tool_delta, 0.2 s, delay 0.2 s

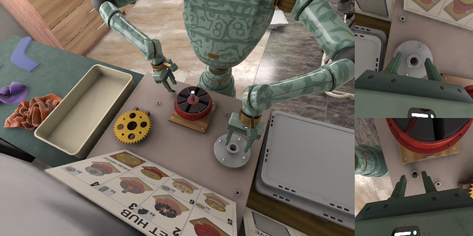R -87 674 559, 28 95 -13, -40 -1 -92, 40. L 166 650 236, -19 90 -40, -90 0 43, 60. Base. Camera 755, -8 87 49, 100 9 0

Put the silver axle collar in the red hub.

R500500500500500500500 L494501512500501500500 B500500500
